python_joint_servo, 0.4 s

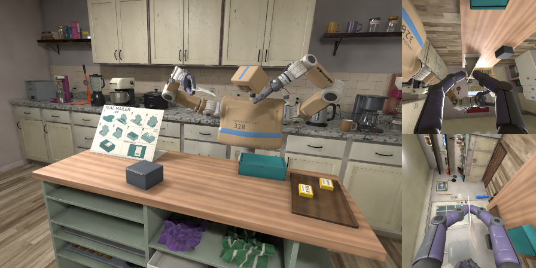R joints 138 64 -91 105 -45 8 -63, 516 -258 406, 80 56 -20, -17 -11 -98, 0, tips 0 -6 145, 0 5 146. L joints 130 28 -67 92 -70 41 10, 344 24 346, 4 -74 -67, 100 5 1, 13, tips 0 15 146, 0 -14 146. Torso joints 389. Base. Camera 1475 25 468, -93 -24 -27, -25 97 3
right.servo_j([2.416, 1.119, -1.584, 1.838, -0.791, 0.138, -1.103])
right.gripper.move(0.000)
right.move_thumb(0.000, -0.006, 0.145)
right.move_index(0.000, 0.005, 0.146)
left.servo_j([2.261, 0.489, -1.169, 1.608, -1.227, 0.719, 0.170])
left.gripper.move(0.013)
left.move_thumb(0.000, 0.015, 0.146)
left.move_index(0.000, -0.014, 0.146)
torso.move(0.389)
base.move(0.000, 0.000, 0.000)

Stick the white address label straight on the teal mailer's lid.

right.servo_j([2.417, 1.120, -1.584, 1.838, -0.791, 0.139, -1.104])
right.move_thumb(0.000, 0.017, 0.131)
right.move_index(0.000, -0.029, 0.121)
left.move_index(0.000, -0.015, 0.146)
base.move(0.015, 0.067, -0.017)
